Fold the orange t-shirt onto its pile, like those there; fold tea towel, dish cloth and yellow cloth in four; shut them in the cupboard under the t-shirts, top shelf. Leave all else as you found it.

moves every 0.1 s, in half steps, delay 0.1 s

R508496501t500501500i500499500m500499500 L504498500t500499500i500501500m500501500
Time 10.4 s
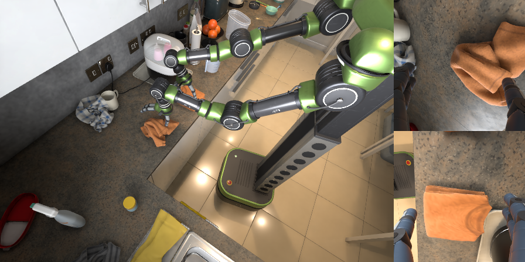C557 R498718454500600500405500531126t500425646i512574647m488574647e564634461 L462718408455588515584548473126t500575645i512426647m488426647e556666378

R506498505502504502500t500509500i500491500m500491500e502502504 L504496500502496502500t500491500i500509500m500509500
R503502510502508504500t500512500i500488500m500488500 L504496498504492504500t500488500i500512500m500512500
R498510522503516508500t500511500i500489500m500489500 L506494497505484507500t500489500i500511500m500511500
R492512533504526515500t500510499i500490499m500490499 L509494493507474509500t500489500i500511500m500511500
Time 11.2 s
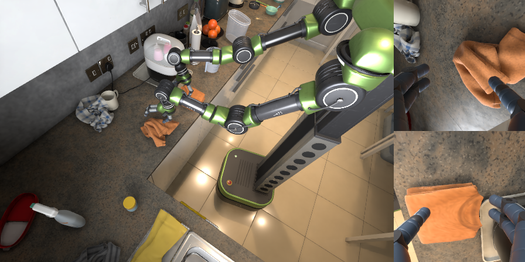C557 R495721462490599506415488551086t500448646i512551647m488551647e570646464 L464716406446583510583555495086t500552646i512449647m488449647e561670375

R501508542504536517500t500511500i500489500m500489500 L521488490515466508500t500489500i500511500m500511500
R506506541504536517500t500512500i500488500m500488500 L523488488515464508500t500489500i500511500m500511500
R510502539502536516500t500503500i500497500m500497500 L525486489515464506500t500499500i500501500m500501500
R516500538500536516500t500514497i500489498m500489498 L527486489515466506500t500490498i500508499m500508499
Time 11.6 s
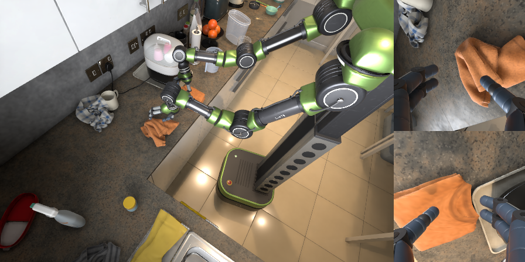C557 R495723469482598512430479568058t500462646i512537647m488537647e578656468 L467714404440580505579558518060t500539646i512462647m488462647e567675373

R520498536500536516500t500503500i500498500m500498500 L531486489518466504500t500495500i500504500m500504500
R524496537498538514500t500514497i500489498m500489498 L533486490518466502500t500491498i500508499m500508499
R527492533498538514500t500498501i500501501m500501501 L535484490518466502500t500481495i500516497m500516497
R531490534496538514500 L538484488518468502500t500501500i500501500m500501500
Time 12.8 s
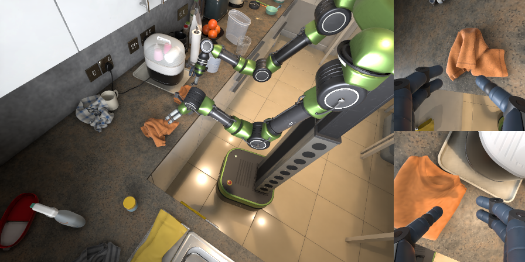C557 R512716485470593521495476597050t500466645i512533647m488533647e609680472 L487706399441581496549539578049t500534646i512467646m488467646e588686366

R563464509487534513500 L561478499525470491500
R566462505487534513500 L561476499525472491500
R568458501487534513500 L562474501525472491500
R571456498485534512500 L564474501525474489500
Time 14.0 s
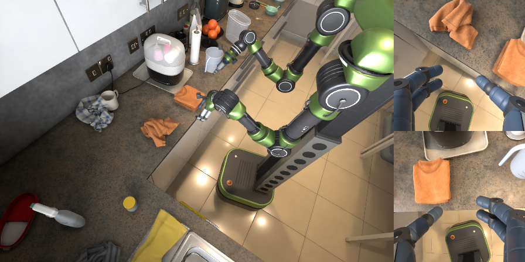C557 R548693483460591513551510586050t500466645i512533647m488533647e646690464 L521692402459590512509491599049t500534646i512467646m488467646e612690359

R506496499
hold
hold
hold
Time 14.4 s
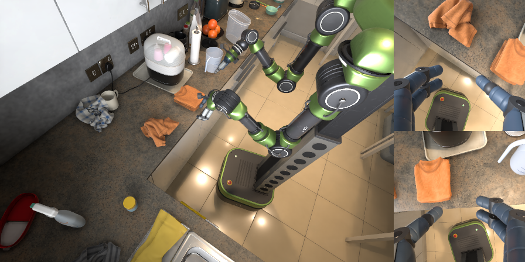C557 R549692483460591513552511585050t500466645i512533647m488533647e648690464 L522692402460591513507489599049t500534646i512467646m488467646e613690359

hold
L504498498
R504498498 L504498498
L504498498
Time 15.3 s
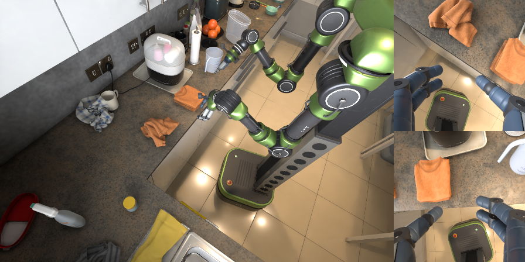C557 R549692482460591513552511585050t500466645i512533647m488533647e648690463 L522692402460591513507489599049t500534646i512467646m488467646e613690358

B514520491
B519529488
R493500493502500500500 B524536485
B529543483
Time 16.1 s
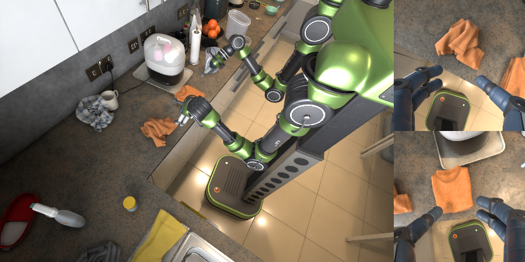C557 R527692470461591517559511580050t500466645i512533647m488533647e626690444 L493692391461591516516489598049t500534646i512467646m488467646e583690342

B539558475
B539557475
B538556477
B536553478
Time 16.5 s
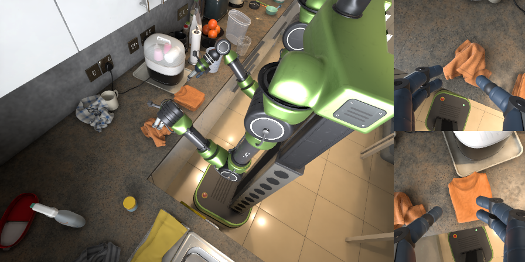C557 R508691460462591520565511575050t500466645i512533647m488533647e606690428 L468692385463591519523489597049t500534646i512467646m488467646e555690329

B533549479
B530544481
B526538484
B521531487
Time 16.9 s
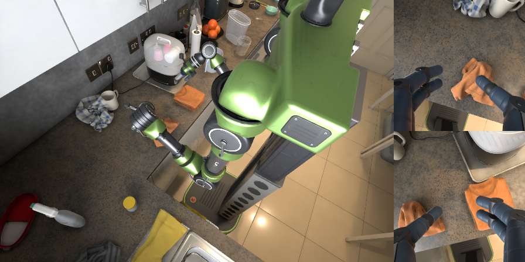C557 R492691454464591522569511571050t500466645i512533647m488533647e587690415 L448692381464591521529489595049t500534646i512467646m488467646e530690320

B515524490
B510516494
B505507497
hold
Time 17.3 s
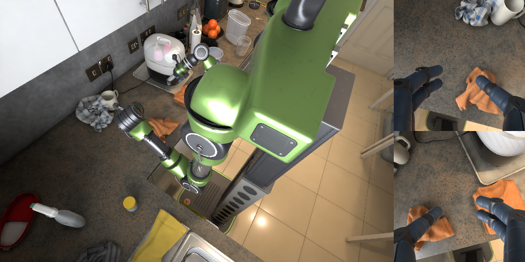C557 R485691451464591523571511569050t500466645i512533647m488533647e577690409 L439692379465591522531489594049t500534646i512467646m488467646e517690316

hold
R504500502
hold
hold
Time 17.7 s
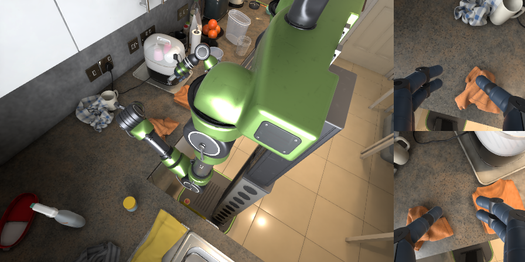C557 R486691452464591523571511569050t500466645i512533647m488533647e577690409 L440692380464591522532489594049t500534646i512467646m488467646e517690316

hold
hold
hold
hold
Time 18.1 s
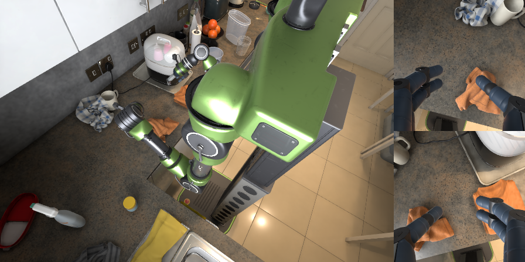C557 R485692452464591523571511569050t500466645i512533647m488533647e576690409 L439692380464591522531489594049t500534646i512467646m488467646e516690316

L512508501498502498500t500503500i500497500m500497500
L522520500495504493500
L538538500491508489500t500503500
L552550502488510485500
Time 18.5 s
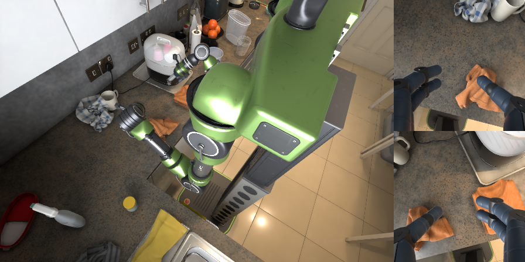C557 R485692452464591523571511569050t500466645i512533647m488533647e576690409 L441694380467592521533490594054t500536646i512465646m488465646e517690316

L562558503486512482500
L564560503484514480500
L564560505484514480500
L564562505484514480500
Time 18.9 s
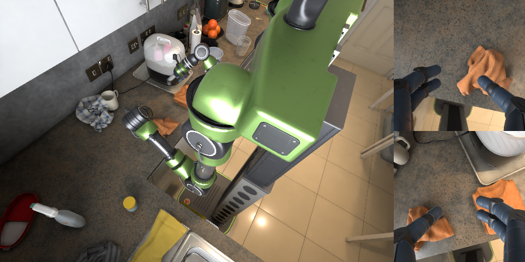C557 R485692452464591523571511569050t500466645i512533647m488533647e576690409 L452704381478596515539495592055t500537646i512465646m488465646e521690313

L562562505484514480500
L562562503486512480500
L558562502488512483500
L552566502488510485500
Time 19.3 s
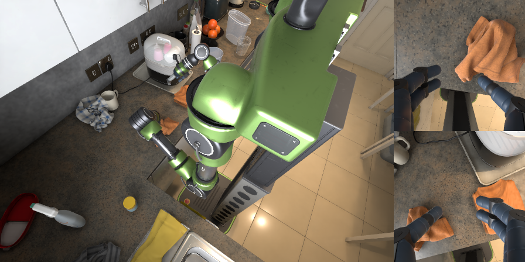C557 R485692452464591523571511569050t500466645i512533647m488533647e576690409 L463716382491599507546498589055t500537646i512465646m488465646e523690312

L542570505489508487500
L534574504493506489500
L524578505497504494500
L518580504498504496500
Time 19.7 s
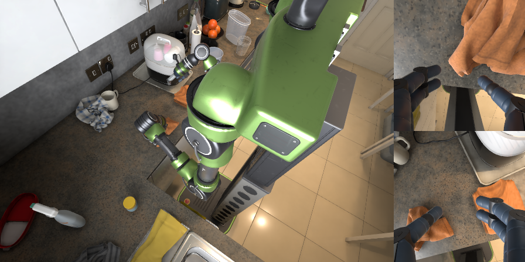C557 R485692452464591523571511569050t500466645i512533647m488533647e576690409 L470729382499600501550500587055t500537646i512465646m488465646e524690310

L510568503
L506552501
L504528500
hold
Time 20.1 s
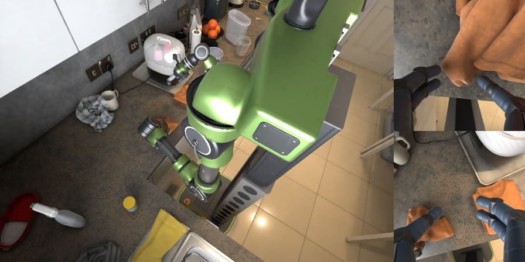C557 R485692452464591523571511569050t500466645i512533647m488533647e576690409 L472740383500600500551500586055t500537646i512465646m488465646e525690309

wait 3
L500500498
hold
L500502498
L502504498
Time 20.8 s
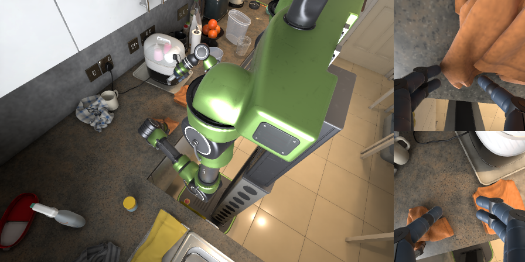C557 R485692452464591523571511569050t500466645i512533647m488533647e576690409 L472741383500600500551500586055t500537646i512465646m488465646e525690308

L502506498
L502506498
L502506500
L500506500
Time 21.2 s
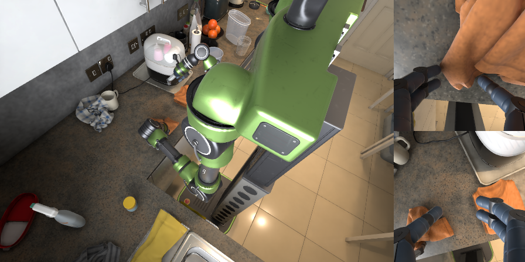C557 R485692452464591523571511569050t500466645i512533647m488533647e576690409 L472742383500600500551500586055t500537646i512465646m488465646e526690308

L500506500
L500506498
L502506498
L502506498
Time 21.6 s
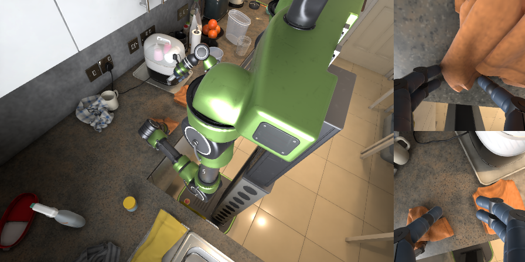C557 R485692452464591523571511569050t500466645i512533647m488533647e576690409 L472743383500600500551500586055t500537646i512465646m488465646e525690308

L502500498
hold
Lm500499501
Li500499501
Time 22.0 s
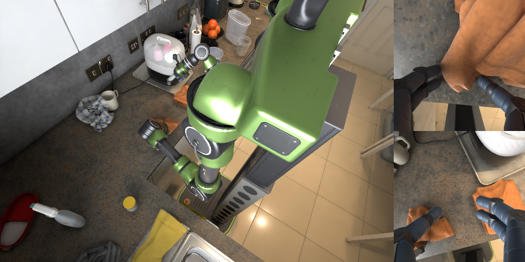C557 R485692452464591523571511569050t500466645i512533647m488533647e576690409 L472743383500600500551500586055t500537646i512464646m488464646e525690308

hold
hold
Lt500498500i500502500m500501500
Lt500495500i500505500m500505500
hold
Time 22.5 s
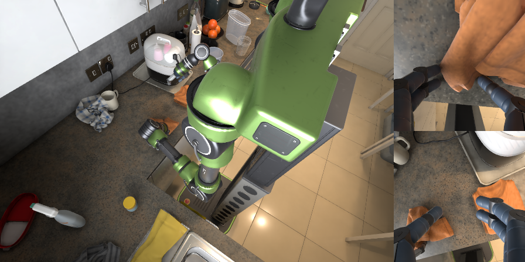C557 R485692452464591523571511569050t500466645i512533647m488533647e576690409 L472743383500600500551500586055t500536646i512464647m488465647e525690308

Lt500495500i500505500m500505500
L502502498500500500500t500495500i500506500m500505500
Lt500495500i500506500m500506500
Lt500495500i500506500
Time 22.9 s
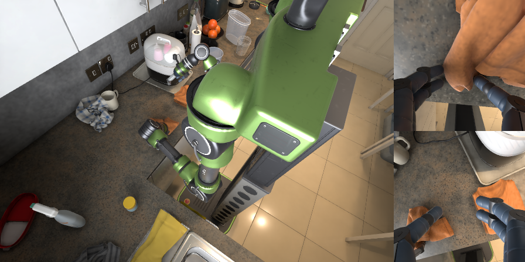C557 R485692452464591523571511569050t500466645i512533647m488533647e576690409 L472743383500600500551500586043t500530646i512469647m488470647e525690308

L502502500t500494500i500506500m500506500
Lt500495500i500506500m500506500
Lt500495500i500506500m500506500
Lt500494500i500506500m500506500
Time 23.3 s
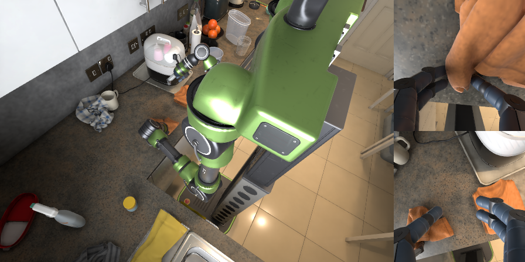C557 R485692452464591523571511569050t500466645i512533647m488533647e576690409 L472743383500600500551500586031t500525646i512476647m488476647e525690309

Li500506500m500506500
Lt500494500i500506500m500506500
Lt500494500i500506500m500506500
Lt500494500i500506500m500506500
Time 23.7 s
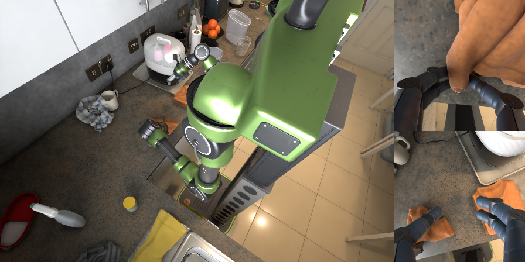C557 R485692452464591523571511569050t500466645i512533647m488533647e576690409 L472743383500600500551500586019t500519646i512482647m488483647e525690309

Lt500494500i500506500m500506500
Lt500494500i500506500m500506500
Lt500494500i500506500m500506500
Lt500494500i500506500m500506500
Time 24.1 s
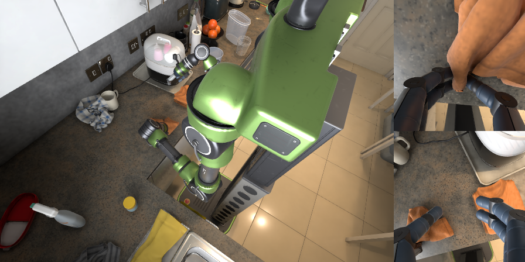C557 R485692452464591523571511569050t500466645i512533647m488533647e576690409 L472743383500600500551500586006t500512646i512489647m488489647e525690309

Lt500494499i500506499m500506499
Lt500493499i500507499m500507499
Lt500498499i500508499m500508499
L502502496t500495498i500504498m500504498
Lt500483492i500514494m500514494
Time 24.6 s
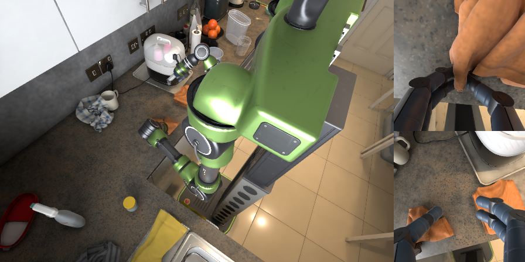C557 R485692452464591523571511569050t500466645i512533647m488533647e576690409 L472743383500600500551500586003t500512647i512492649m488492648e525690309

L502502498t500472485i500521489m500521489
Lt500467480i500526486m500526486
hold
L502502498
hold
L502504498
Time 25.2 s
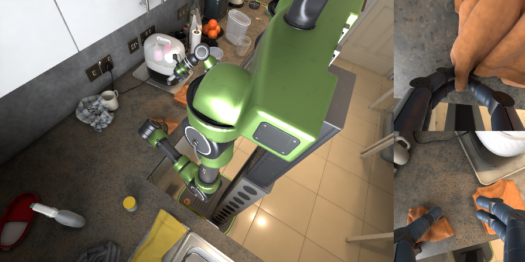C557 R485692452464591523571511569050t500466645i512533647m488533647e576690409 L472743383500600500551500586000t500511646i512493647m488493648e525690308

hold
L502502498
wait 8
L502504498
hold
hold
L498492498
L492480499500498500500
L484458502500496500500
L479442504500494500500
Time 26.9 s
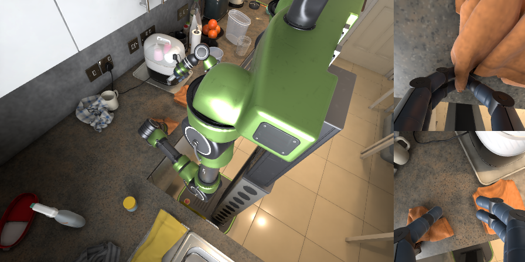C557 R485692452464591523571511569050t500466645i512533647m488533647e576690409 L471742383500600500551500586000t500511646i512493647m488493648e525690309

L475434503500494500500
L474434503500494500500
L467438504500492502500
L461440506502492504500
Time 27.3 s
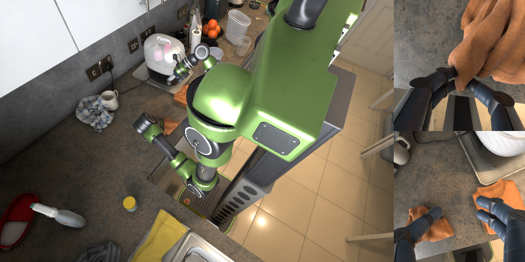C557 R485692452464591523571511569050t500466645i512533647m488533647e576690409 L467731384500600500548500588000t500511646i512493647m488493648e522690312

L455446507504490504500
L451450509504490504500
L447456508505490507500
L445458510505490509500t500471482i500523487m500522487
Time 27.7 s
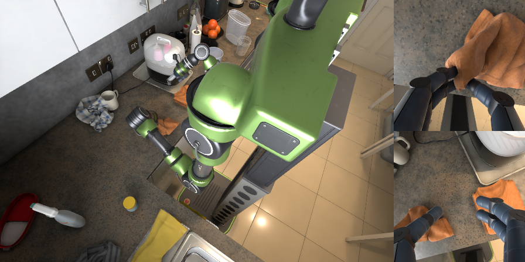C557 R485692452464591523571511569050t500466645i512533647m488533647e576690409 L459722385498600502543499590000t500508645i512494647m488496647e517690316

L443458510505488509500
L443458510505488507500
L443458510505488507500
L445460510505490509500
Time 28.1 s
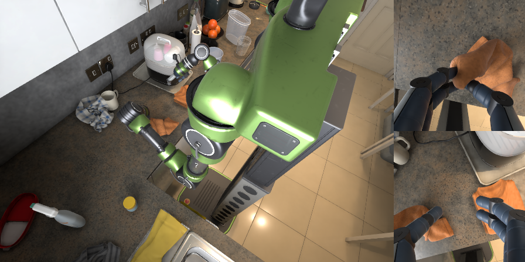C557 R485692452464591523571511569050t500466645i512533647m488533647e576690409 L449714387493600505536498593000t500508645i512494647m488496647e511690321

L453466509505492509500
L467476504503494506500
L482486502
hold
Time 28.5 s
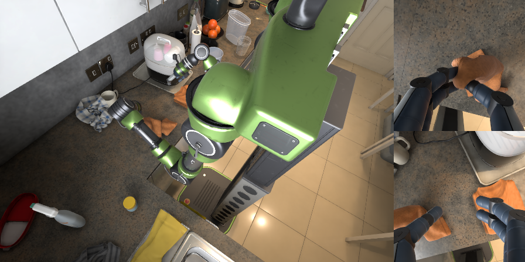C557 R485692452464591523571511569050t500466645i512533647m488533647e576690409 L440708389489599507531497595000t500508645i512494647m488496647e505689324

hold
hold
hold
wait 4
R501508488498498498500t500508500i500491500m500491500
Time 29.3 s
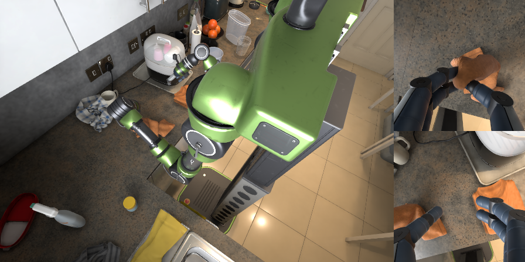C557 R485692452464591523571511569050t500466645i512533647m488533647e576690409 L438708389488599507531497595000t500508645i512494647m488496647e505689324

R499520476497496494500t500503499i500497499m500497499
R497538455493494487500t500513497i500490498m500490498
R494552441492492483500t500505500i500495500m500495500
R494560431490490481500
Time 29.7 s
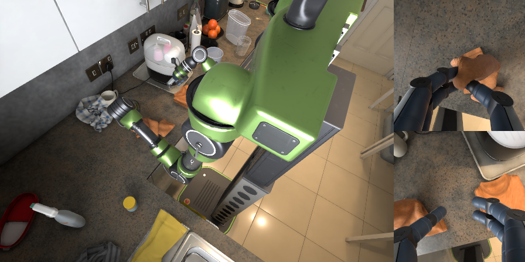C557 R485696447468593520570509571034t500475644i512526646m488526646e577690409 L439708389488599507531497595000t500508645i512494647m488496647e505689324

R494564429490488481500t500501500i500498500m500498500
R494564429490488481500t500514496i500489497m500489497
R494564431490488481500t500504499i500496499m500496499
R494562431490488481500t500509497i500492498m500492498
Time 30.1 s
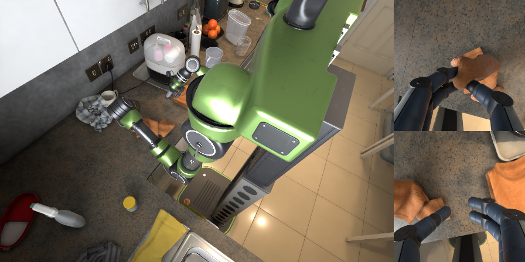C557 R483708434479597512566505575019t500482643i512519645m488519645e578690408 L438708389488599507531497595000t500508645i512494647m488496647e505689324

R494562431490490481500t500493503i500505502m500505502
R494564431490490481500
R493566433490490481500
R494568441490490483500
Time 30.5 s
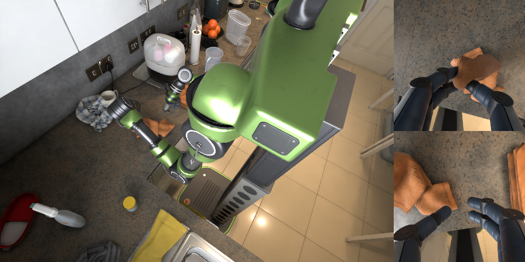C557 R482719422490599506561501579026t500478645i512521646m488521646e577690408 L438708389488599507531497595000t500508645i512494647m488496647e505689324

R494572449491492487500
R494576459493494491500
R496578467495496493500 L502500500
R498568480
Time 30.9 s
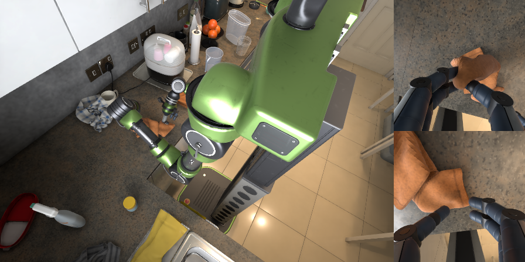C557 R481733413499600501557500582029t500477646i512522647m488522647e575690408 L438708389488599507531497595000t500508645i512494647m488496647e505689324

R499554490
R502536496
R502522498
hold
